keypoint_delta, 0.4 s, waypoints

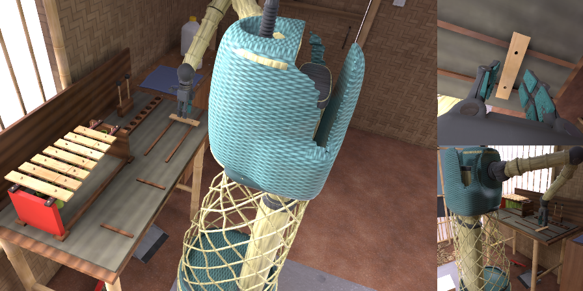R -78 1005 1463, 0 100 0, 33 0 94, 49. Base. Camera 1084, 6 64 77, 99 -10 0

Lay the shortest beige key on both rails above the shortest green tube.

R503535499 B500500500
